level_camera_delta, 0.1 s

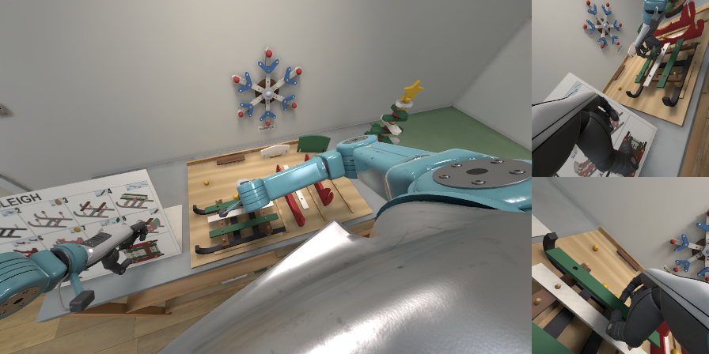R -75 566 332, 0 100 0, -28 0 96, 9, tips 18 30 106, 18 63 108, 6 45 63. L -337 486 134, 1 100 0, -18 0 -98, 27, tips 16 -18 107, 16 -76 108, 6 -43 74. Base. Head -35 52. Camera 652, 0 79 62, 100 0 0

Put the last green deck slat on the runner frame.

R500500500501500501491t500507496i501492496m500500500 Lt500500501i499500500m500500500 B500500500
